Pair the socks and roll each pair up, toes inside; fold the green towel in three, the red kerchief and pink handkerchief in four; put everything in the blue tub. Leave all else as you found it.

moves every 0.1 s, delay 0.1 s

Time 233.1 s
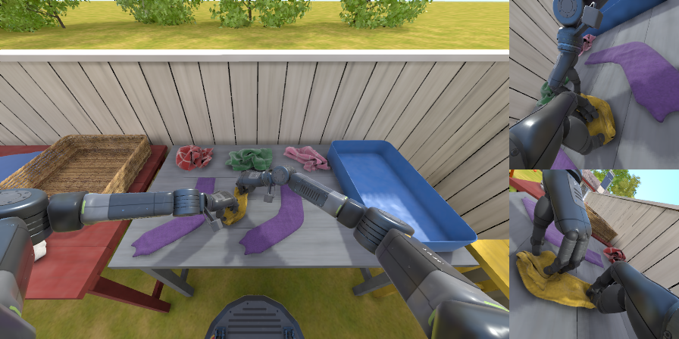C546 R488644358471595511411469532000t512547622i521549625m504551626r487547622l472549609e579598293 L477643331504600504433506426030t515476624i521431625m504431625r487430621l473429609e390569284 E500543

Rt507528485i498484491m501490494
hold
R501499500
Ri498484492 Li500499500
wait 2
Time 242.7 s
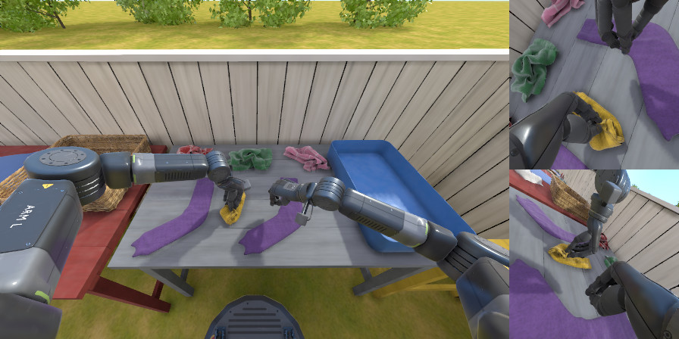C546 R519630336481597515423476559000t512545621i523549625m503552626r487551622l472553609e614591273 L479641337481591464450460424000t515459625i523446627m505447625r487453622l473451609e411559302 E500543

L499502497513499494500
L499501497513499494500
L498500497511500495500
L499500498507500497500
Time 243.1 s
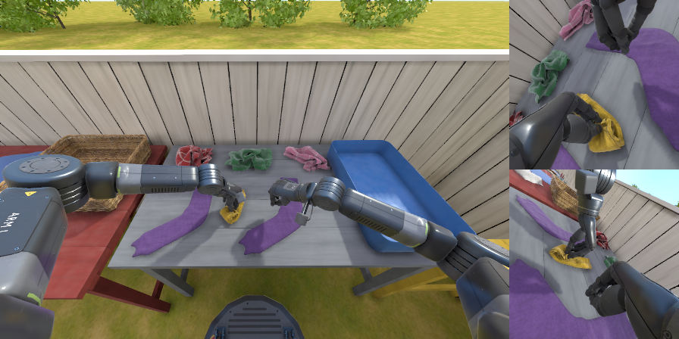C546 R519630336481597515423476559000t512544621i523548625m504551626r487551622l472553609e614591274 L479641337489598482449479417000t515459625i523445627m505447625r487453622l473451609e404560298 E500543

Ri501503501
hold
hold
hold
L500499500501500499500t504470485i497519492m500507496r500498500l499498501
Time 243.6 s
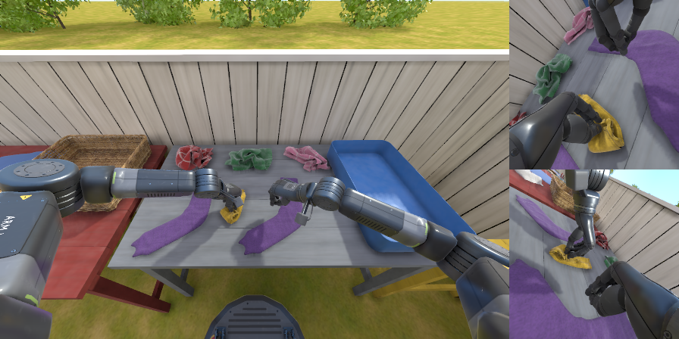C546 R519630336481597515423476559000t513545621i523550625m504551626r487551622l472553609e614591274 L479642337491599486448483416000t515459624i523445627m505447626r487453622l473451609e402561296 E500543

L500499501503500498500t501488494i498505497m499498498r500490501l500493501
L500499501505500497500t501508499i500493498m499489499r500485501l499484501
L500499501506500497500t501515500i503488500m500488500r500484500l500481500e495502496
L501499501506500496500t500518501i501489499m500488501l500488500
